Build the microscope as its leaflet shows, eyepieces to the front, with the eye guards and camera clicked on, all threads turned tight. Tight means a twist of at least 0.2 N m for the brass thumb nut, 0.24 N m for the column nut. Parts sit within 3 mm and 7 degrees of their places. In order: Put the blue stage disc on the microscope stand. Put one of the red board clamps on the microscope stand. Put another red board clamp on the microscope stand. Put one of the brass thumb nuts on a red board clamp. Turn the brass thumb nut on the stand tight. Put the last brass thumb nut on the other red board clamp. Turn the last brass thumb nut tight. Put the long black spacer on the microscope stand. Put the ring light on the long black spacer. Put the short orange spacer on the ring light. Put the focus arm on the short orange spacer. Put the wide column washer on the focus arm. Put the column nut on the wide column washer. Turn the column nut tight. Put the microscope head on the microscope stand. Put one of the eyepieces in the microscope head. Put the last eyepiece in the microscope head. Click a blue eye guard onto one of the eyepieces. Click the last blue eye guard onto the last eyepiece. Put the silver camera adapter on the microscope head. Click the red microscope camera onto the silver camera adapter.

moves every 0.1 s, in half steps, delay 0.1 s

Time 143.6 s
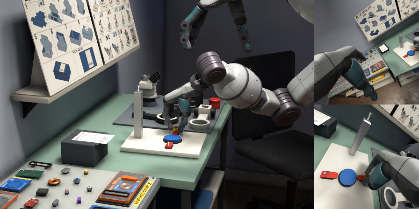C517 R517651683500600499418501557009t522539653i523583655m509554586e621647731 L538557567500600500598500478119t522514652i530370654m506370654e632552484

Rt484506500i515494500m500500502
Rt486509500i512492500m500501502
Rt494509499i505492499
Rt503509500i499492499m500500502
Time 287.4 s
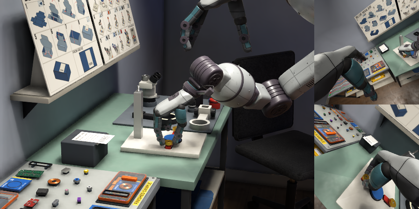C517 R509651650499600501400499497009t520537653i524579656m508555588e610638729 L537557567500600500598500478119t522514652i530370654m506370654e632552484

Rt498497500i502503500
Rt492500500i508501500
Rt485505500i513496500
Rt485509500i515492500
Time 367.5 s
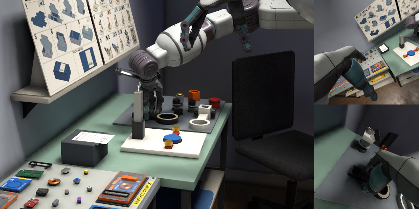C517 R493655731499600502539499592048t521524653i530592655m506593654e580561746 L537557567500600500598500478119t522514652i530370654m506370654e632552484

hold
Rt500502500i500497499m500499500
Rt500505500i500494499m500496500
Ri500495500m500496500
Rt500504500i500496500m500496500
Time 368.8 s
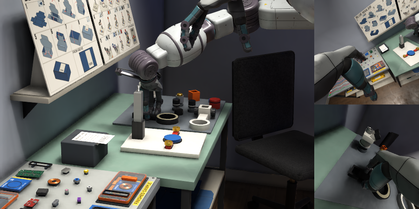C517 R493655731499600502539499592026t522534653i530580655m506581654e580561746 L538557567500600500598500478119t522514652i530370654m506370654e632552484

Rt501514497i500491498m500497499
Rt502528492i500482495m500493497
Rt504537486i500476491m500488495
hold
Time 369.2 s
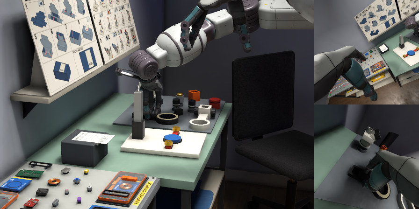C517 R493655731499600502539499592022t521536653i530579655m506580654e580561746 L538557567500600500598500478119t522514652i530370654m506370654e632552484

Rt504536486i499475491m501487495
Rt504535486
hold
R500498500e498490499
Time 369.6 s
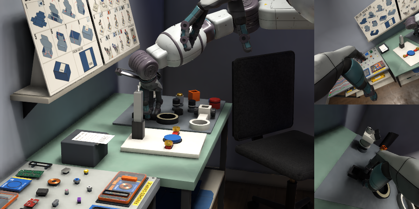C517 R493655731499600502539499592021t522537653i531578655m506580654e580561746 L538557567500600500598500478119t522514652i530370654m506370654e632552484

R500484497
R500468493
R500448480500498500500
R503438465
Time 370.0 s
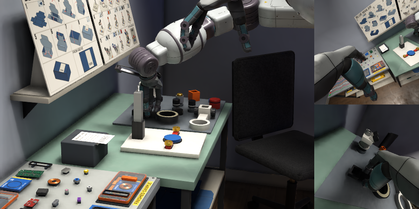C517 R493651730499600502539499592021t522537653i531578655m506580654e580558746 L537557567500600500598500478119t522514652i530370654m506370654e632552484

R503422445498496499500
R503412431500496497500e493446475
R501404420501494498500
R503398411501492498500
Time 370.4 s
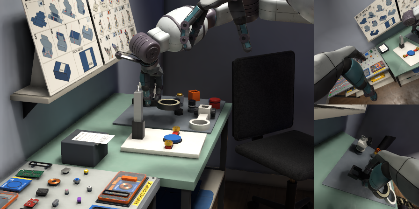C517 R493635719499600502536499593021t522537653i531578655m506580654e579550744 L537557567500600500598499478119t522514652i530370654m506370654e632552484

R505400405500492497500
R503400404500492497500e489450447
R503404401500492497500e489428433
R504408399500492497500e495422425
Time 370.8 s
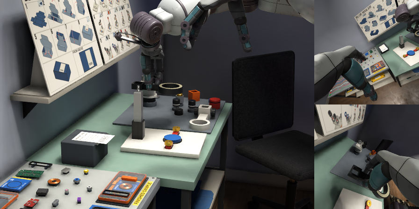C517 R494614699500600502530498595021t522537653i531578655m506580654e577540736 L537557567501600500598499478119t522514652i530370654m506370654e632552484

R503420401498494499500e496430420
R503434406500496500500e499444423
R502454418500496500500e493472431
R503480428e489514453
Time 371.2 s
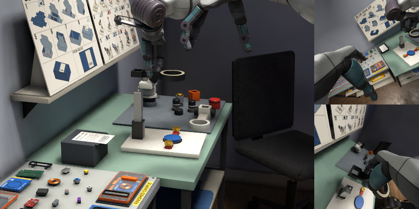C517 R495599680500600502527498596021t522537653i531578655m506580654e576526720 L538557567500600500598499478119t522514652i530370654m506370654e631552484

R501518451e485554479
R500550473e484576496 Le497502500
R499560492e486570502
R498548499e494546505
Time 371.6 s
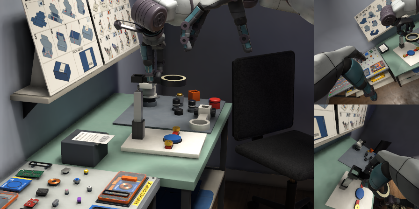C517 R495604670501600502526498597021t522537653i531578655m506580654e574533714 L537557567500600500598499478119t522514652i530370654m506370654e631552484

R500528500
hold
R501498498
hold
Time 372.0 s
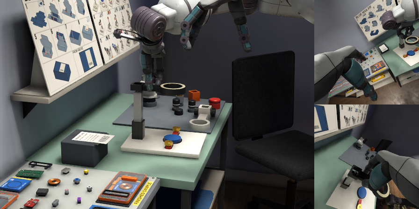C517 R495609670500600502526498597021t522537653i531578655m506580654e573540714 L538557567500600500598500478119t522514652i530370654m506370654e632552484

hold
R502504501500498497500
R502508501501498496500t505535486i498475490
R503510500
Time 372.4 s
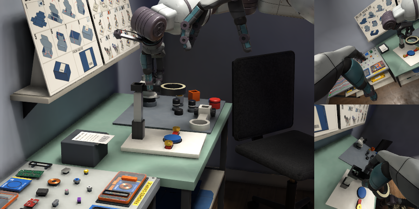C517 R495609671501600501525498597021t522537653i531578655m506580654e573540714 L537557567500600500598500478119t522514652i530370654m506370654e632552484

R503510500
R502510501
R500512500
R500512500
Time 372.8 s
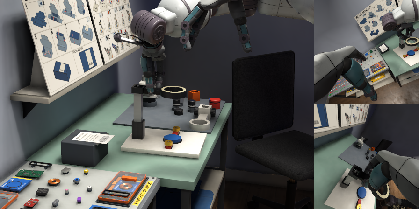C517 R495612671502600502525498597021t522537653i529578655m506579654e573541714 L538557567500600500598500478119t522514652i530370654m506370654e632552484

R500512500e499516502
hold
R502504501
hold
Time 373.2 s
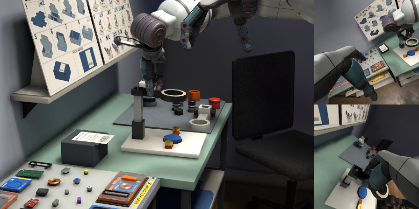C517 R495614670502600502525498597021t521537653i529578654m506579654e573544714 L537557567500600500598499478119t522514652i530370654m506370654e632552484

hold
R499518502499498494500
R499542502497496493500
R499566502497498493500e498556499
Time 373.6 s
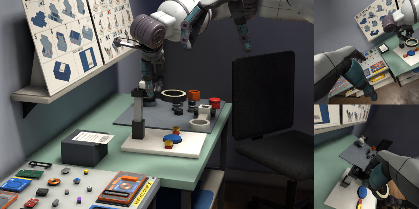C517 R495616671504600502523498597021t521537653i529578654m506579654e573544714 L538557567500600500598500478119t522514652i530370654m506370654e632552484

R499574502e498564499
R500572500
R500560500
R502544501
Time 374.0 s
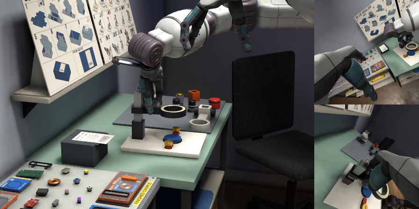C517 R495630671506600501523498597021t521537653i529578654m506579654e572555713 L537557567500600500598499478119t522514652i530370654m506370654e632552484

R502532501
R502516501
hold
hold
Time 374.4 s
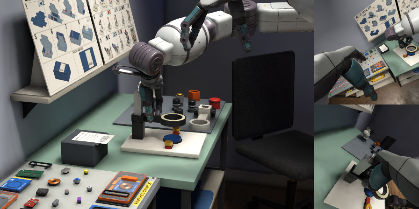C517 R495636671506600501523498597021t521537653i529578654m506579654e572560712 L537557567500600500598500478119t522514652i530370654m506370654e632552484

hold
R500500500500500500500t502519495i500487496m500494498
Rt499500500i500499500m500499500
Rt500499500i500501500m500501500
hold
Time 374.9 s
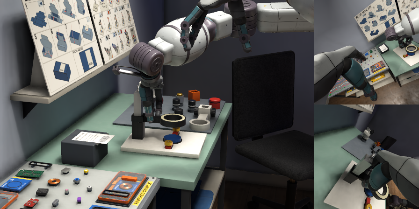C517 R495636671505600501523498597024t521534654i529579655m506580655e572560713 L537557567500600500598500478119t522514652i530370654m506370654e632552484

Rt500501500i500501500m500501500
Rt500500499i500501500m500501500
Rt500496500i500505500m500505500
Rt500492500i500508500m500508500
Rt500490500i501510500m500510500
